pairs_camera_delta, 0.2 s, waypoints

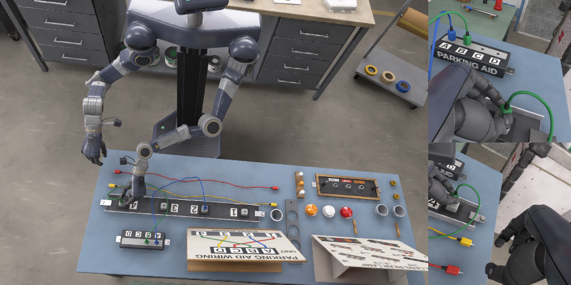R -468 70 1261, 2 53 85, -23 83 -51, 13, tips 15 27 125, 16 67 126, 6 43 74, -10 40 66, -21 39 59. L -389 248 1280, -71 60 38, -49 -80 35, 1, tips 17 -36 123, 16 -59 125, 7 -45 63, -10 -43 56, -22 -42 51. Base. Camera 1348, 11 -45 -89

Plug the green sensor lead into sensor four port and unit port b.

R: position x=-1 y=+1 z=+0 rotation rx=+0.1 ry=+0.0 rz=+0.0 grip=+1 thumb thumb_x=+0 thumb_y=+0 thumb_z=+0 index index_x=+0 index_y=+0 index_z=+0 middle middle_x=+0 middle_y=+0 middle_z=+0 ring ring_x=+0 ring_y=+0 ring_z=+0 little little_x=+0 little_y=+0 little_z=+0 | L: position x=+0 y=+5 z=+14 rotation rx=+0.6 ry=+0.4 rz=-0.3 grip=-1 thumb thumb_x=+1 thumb_y=-28 thumb_z=-13 index index_x=+5 index_y=+30 index_z=-15 middle middle_x=+0 middle_y=+0 middle_z=-1 ring ring_x=+0 ring_y=+0 ring_z=-1 little little_x=+0 little_y=+0 little_z=+0 | base forward=+0 left=+0 turn_left=+0.0
